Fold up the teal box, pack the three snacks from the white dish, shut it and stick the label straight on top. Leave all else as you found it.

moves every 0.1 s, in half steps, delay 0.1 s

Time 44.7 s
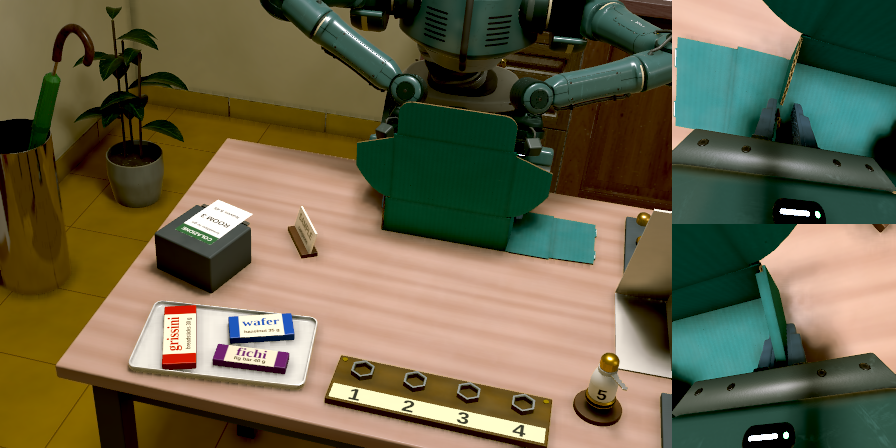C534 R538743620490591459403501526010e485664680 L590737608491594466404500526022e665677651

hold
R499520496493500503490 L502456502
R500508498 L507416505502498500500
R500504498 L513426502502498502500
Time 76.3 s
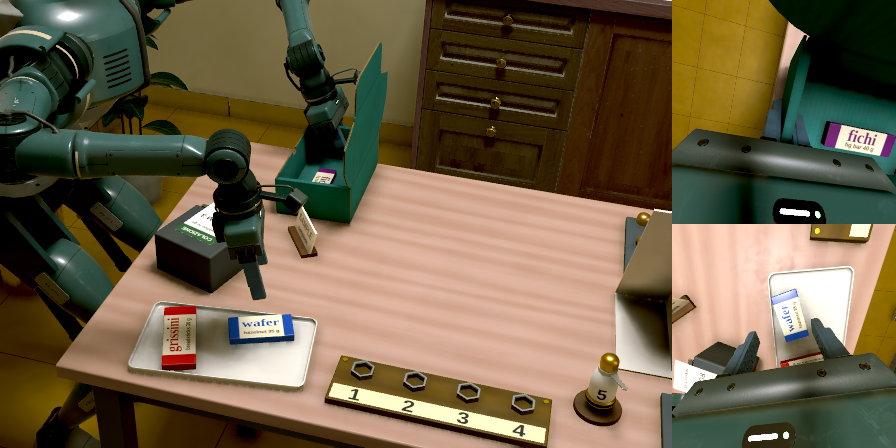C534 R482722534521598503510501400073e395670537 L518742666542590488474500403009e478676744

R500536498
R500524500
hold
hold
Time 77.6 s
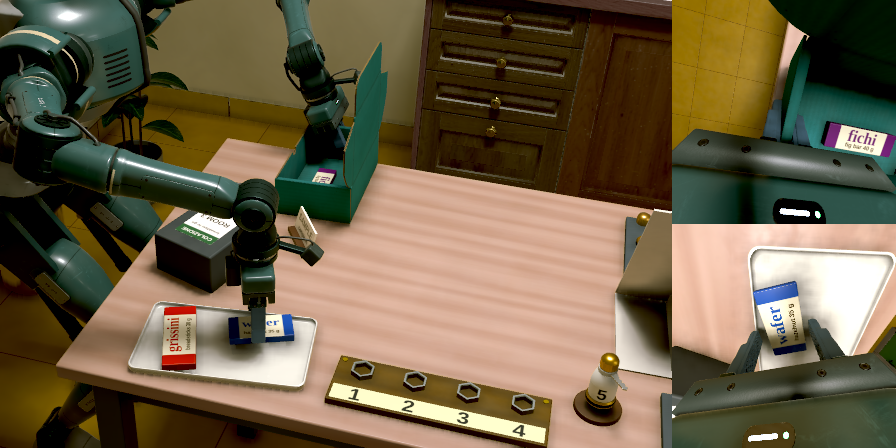C534 R480742533500600500515500401063e407671540 L518742666542590488474500403009e478676743

R500506490
R502502487
R504502489
R503506495
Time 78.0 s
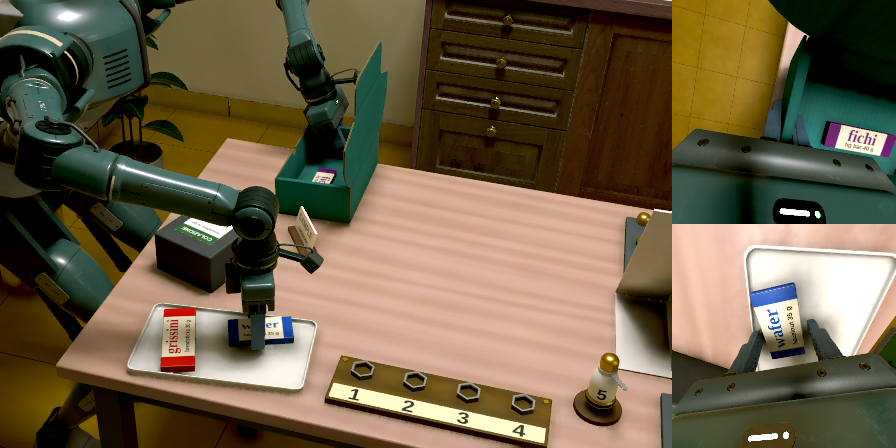C534 R481743530500600500515500401063e408673540 L518742666543590488474500403009e478676743

R500508500
hold
R500508500
R500508500498500500497
hold
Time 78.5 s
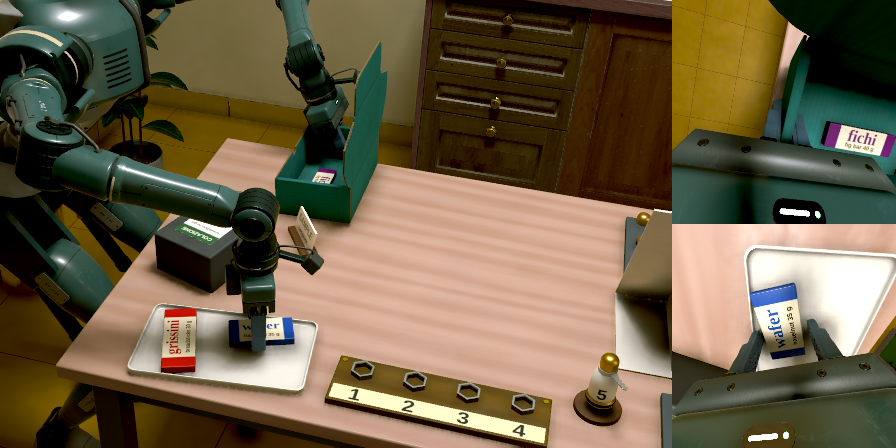C534 R481743531500600501515501401060e408673540 L518742666543590488474500403009e478676743

R500508498498500500497
hold
R498508498498500500497
hold
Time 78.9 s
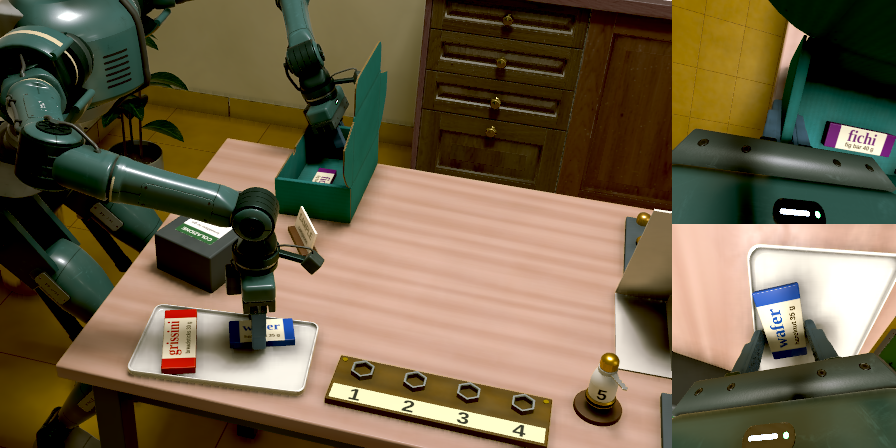C534 R481743531501600501515500401054e407673540 L518742666543590488474499403009e478676743

R500508498498500502497
hold
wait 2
R498504500
R500498498
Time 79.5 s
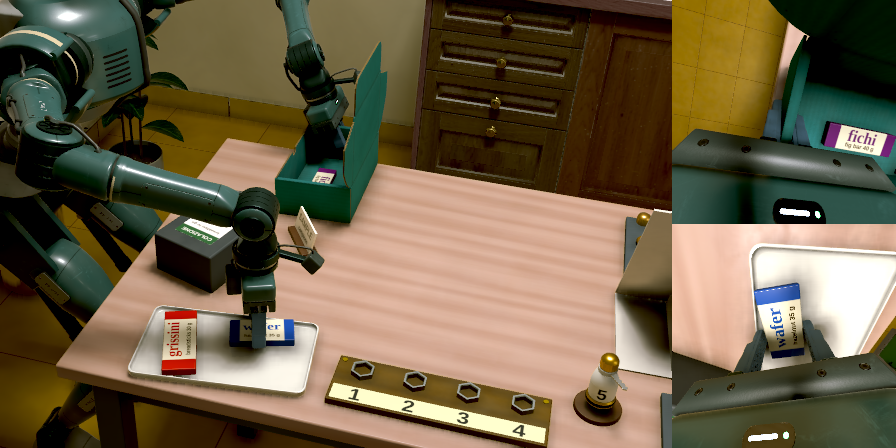C534 R481743531500600500515500401052e408673540 L518742666543590488474500403009e478676743

hold
R503498493
R504498487
R503500483500500500497
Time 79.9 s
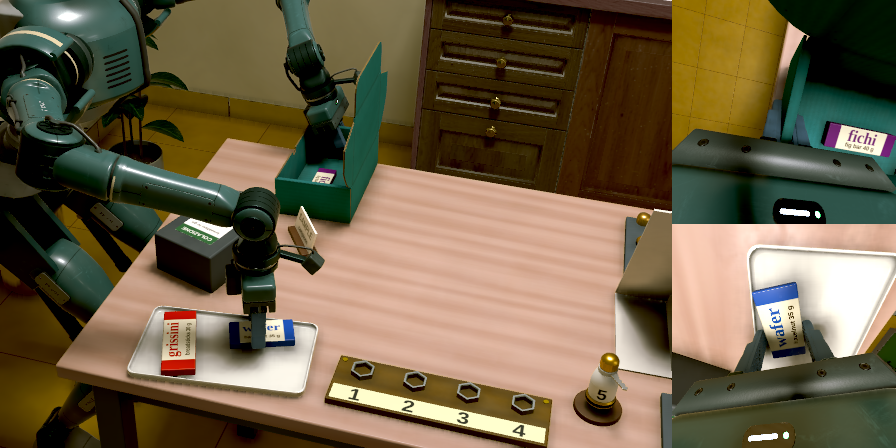C534 R481742529500600500515500401051e408673540 L518742666543590488474500403009e478676743

R502502487500500500496
R501502494500500500509
R502502498500500500497
hold
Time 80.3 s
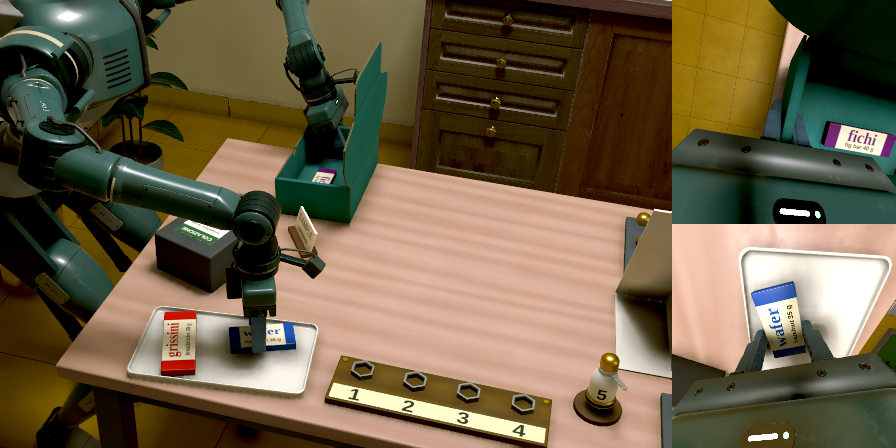C534 R481742527500600500515500401049e409673540 L518742666543590488474500403009e478676743

hold
R500502500500500500496
R500502500500500500509
R500502500500500500497
R500500500500502500496
R500500500500502500509
R502500500500500500497
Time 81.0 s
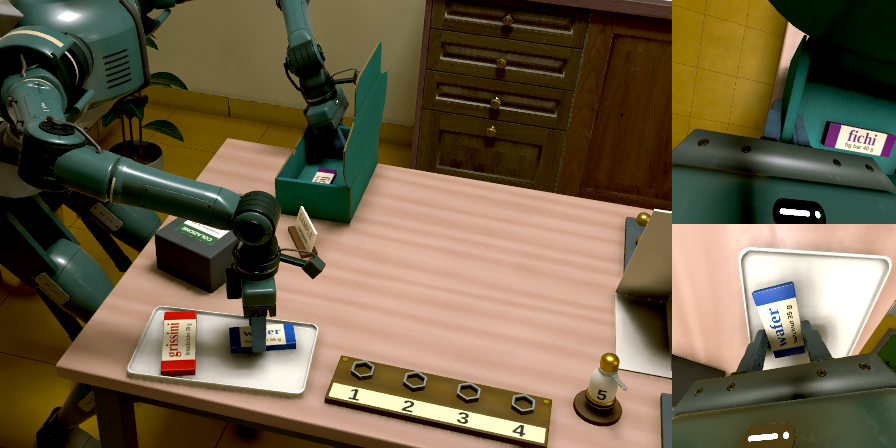C534 R481742527500600500514500401047e408673540 L518742666543590488474500403009e478676743

hold
R500500500500500500510
hold
hold
R502502500
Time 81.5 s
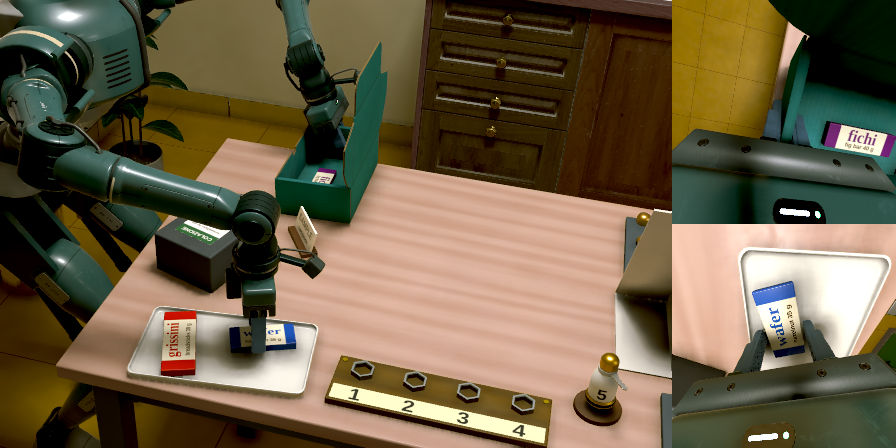C534 R481742527500600500515500401057e408673540 L518742666543590488474500403009e478676743

hold
hold
R500502500
R500508500
R498510500500500500497
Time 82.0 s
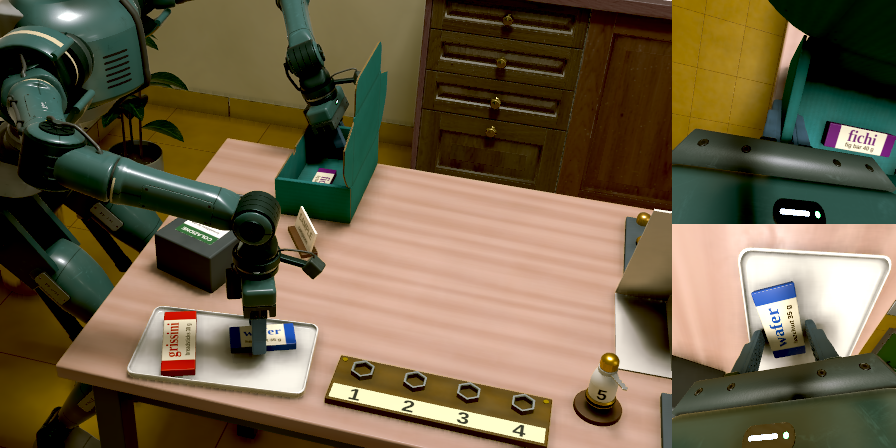C534 R481743527500600500515500401057e408673540 L518742666543590488474500403009e478676743

R500506500500500500496
hold
R500502500500500500497
hold
